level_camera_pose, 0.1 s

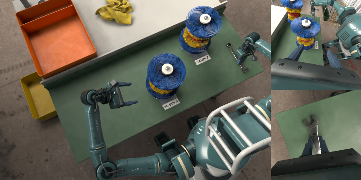R 678 1265 581, 11 97 -22, -91 0 -43, 23. L -19 938 273, 77 58 25, 31 0 -95, 79. Base. Camera 1279, 0 96 29, 100 0 0
R670816395511597478409500457023 L495735318577558525531500405079 B500500500

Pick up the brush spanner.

R670816395510597477409500457000
